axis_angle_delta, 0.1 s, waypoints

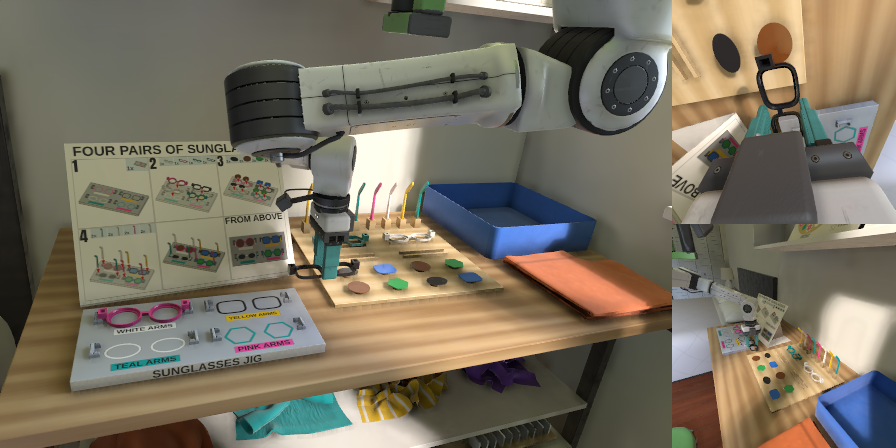R 653 220 75, 0 0 -100, -99 -12 0, 43. Base. Camera -172 419 508, 90 -23 -37, -21 -97 9

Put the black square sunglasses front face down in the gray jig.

position: -2.4 7.3 0.0; rotation: 0.24 -0.20 -0.95 0.3; gripper: 3.8
base: 0.0 0.0 0.0
